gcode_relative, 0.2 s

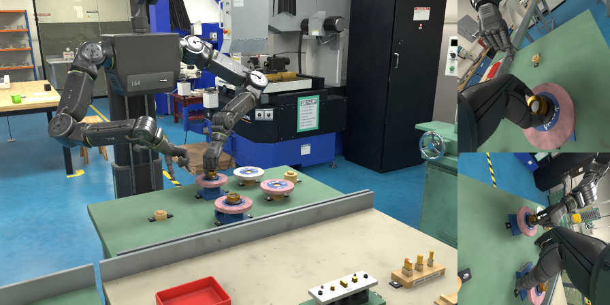R 453 -50 996, 37 14 -92, -37 93 0, 50, tips 12 -4 104, 13 82 105, 5 36 62, -9 34 55, -18 33 50. L 380 108 945, -1 1 -100, -50 86 2, 21, tips 11 -17 104, 11 -64 105, 6 -36 57, -8 -34 51, -17 -33 46. Base. Camera 1716 -663 1498, -80 52 -30, 55 84 -2

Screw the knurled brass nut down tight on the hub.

T1 G91 G1 X0.2 Y-0.4 Z-0.1 A0.0 B0.0 C0.0 S50.7
T2 G91 G1 X1.2 Y0.1 Z-0.3 A0.1 B-0.2 C-21.3 S6.4
T2 M100 (middle) 0.0 0.0 -1.7
T2 M100 (ring) 0.0 0.0 -1.3
T2 M100 (little) -0.2 0.1 -1.1
